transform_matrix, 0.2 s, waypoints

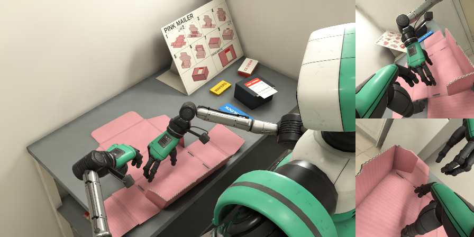R 488 -8 32, 7 1 -100, 12 99 2, 88, tips 15 0 126, 23 106 124, 6 102 127, -10 40 66, -21 39 59. L 499 115 120, 10 -20 -98, -22 95 -22, 41, tips 15 -19 125, 24 -75 125, 6 -74 125, -10 -41 65, -22 -39 59. Base. Camera -92 545 983, 50 -54 -67, -73 -68 0
right matrix: -0.991 0.118 0.071 0.488 0.119 0.993 0.012 -0.008 -0.069 0.020 -0.997 0.032; gripper: 0.088; thumb: 0.015 0.000 0.126; index: 0.023 0.106 0.124; middle: 0.006 0.102 0.127; ring: -0.010 0.040 0.066; little: -0.021 0.039 0.059
left matrix: -0.972 -0.216 0.097 0.499 -0.232 0.952 -0.199 0.115 -0.049 -0.216 -0.975 0.120; gripper: 0.041; thumb: 0.015 -0.019 0.125; index: 0.024 -0.075 0.125; middle: 0.006 -0.074 0.125; ring: -0.010 -0.041 0.065; little: -0.022 -0.039 0.059
base: 0.000 0.000 0.000

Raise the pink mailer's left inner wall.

right matrix: -0.991 0.117 0.066 0.464 0.118 0.993 0.013 -0.025 -0.064 0.021 -0.998 0.032; gripper: 0.096; thumb: 0.015 -0.011 0.123; index: 0.023 0.106 0.125; middle: 0.006 0.106 0.125; ring: -0.010 0.041 0.066
left matrix: -0.970 -0.228 0.085 0.542 -0.242 0.942 -0.234 0.120 -0.027 -0.248 -0.968 0.115; ring: -0.010 -0.040 0.066; little: -0.021 -0.039 0.058
